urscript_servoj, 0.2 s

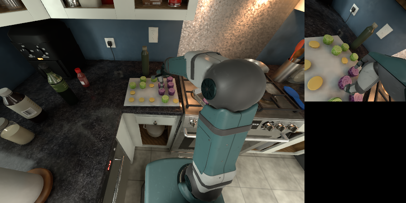R joints -11 15 107 22 -1, 602 121 1031, 0 -1 -100, 98 21 0, 39, tips 15 10 124, 15 84 125, 6 43 74. Torso joints 592. Base. Head 0 50. Camera 17 173 1539, 64 0 -77, 0 -100 0
servoj([-0.1938, 0.2541, 1.8690, 0.3767, -0.0184])
rq_move(152)
set_thumb([0.015, 0.010, 0.124])
set_index([0.015, 0.084, 0.125])
set_middle([0.006, 0.043, 0.074])
set_torso([0.592])
set_base([0.000, 0.000, 0.0000])
set_head([0.0016, 0.8729])

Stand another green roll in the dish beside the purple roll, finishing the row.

servoj([-0.2799, 0.3491, 1.7547, 0.3918, 0.0118])
set_base([0.000, 0.000, -0.0001])
